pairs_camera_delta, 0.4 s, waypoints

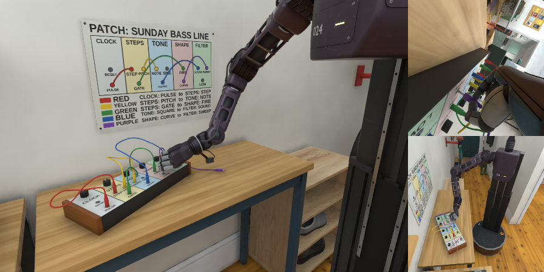R -143 96 751, -88 29 38, -28 34 -90, 1, tips 15 28 91, 16 45 92, 5 37 53, -8 37 47, -18 35 43. Base. Camera 378, -2 -96 -28

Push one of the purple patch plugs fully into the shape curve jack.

position x=+2 y=+2 z=+0 rotation rx=-0.4 ry=+0.0 rz=+0.2 grip=-1 thumb thumb_x=-1 thumb_y=+6 thumb_z=-3 index index_x=+1 index_y=-6 index_z=-3 middle middle_x=+0 middle_y=+0 middle_z=+0 ring ring_x=+0 ring_y=+0 ring_z=+0 little little_x=+0 little_y=+0 little_z=+0 | base forward=+0 left=+0 turn_left=+0.0
